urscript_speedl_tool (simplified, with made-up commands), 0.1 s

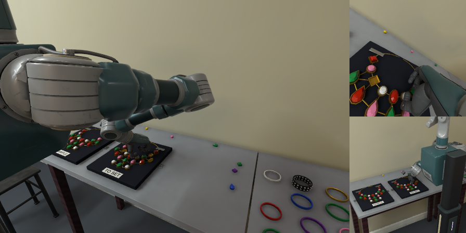R -166 466 667, 4 100 5, 67 -6 74, 14, tips 16 27 103, 17 68 107, 7 44 74, -10 40 66, -22 38 59. Base. Camera 491, -1 39 92, 100 3 0

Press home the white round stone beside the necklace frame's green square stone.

speedl(in_tool([0.005, 0.027, -0.090, 0.01, 0.01, -0.06]), a=5)
rq_move(203)
set_thumb([0.000, 0.000, 0.000])
set_index([0.000, 0.000, 0.000])
set_middle([0.000, 0.000, 0.000])
set_ring([0.000, 0.000, 0.000])
set_little([0.000, 0.000, 0.000])
set_base([0.000, 0.000, 0.00])
